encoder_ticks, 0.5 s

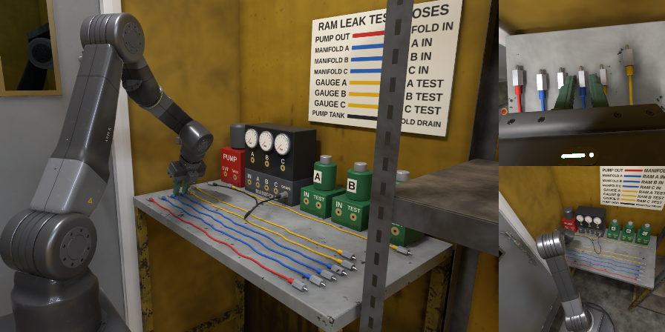R joints -34 37 82 36 49 -79, 497 347 19, -1 53 -85, 100 3 1, 22. Torso joints 325. Base. Camera -31 -711 376, 59 77 -23, 79 -61 0
1665,2466,2980,2460,2603,1144,22,325,0,0,2048

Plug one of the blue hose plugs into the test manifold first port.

1663,2471,2978,2461,2600,1144,0,325,0,0,2048
